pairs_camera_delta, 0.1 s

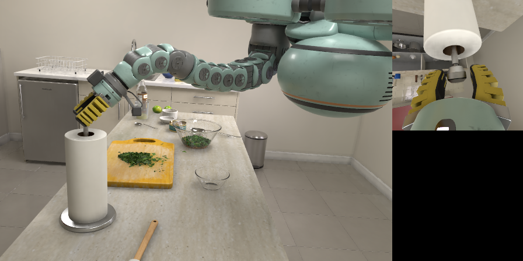R -278 -36 796, -72 69 -11, 41 29 -86, 46. Camera 504, 7 -95 -29

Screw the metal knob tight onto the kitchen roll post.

position x=+0 y=+1 z=+2 rotation rx=-2.3 ry=-5.1 rz=+4.2 grip=-1
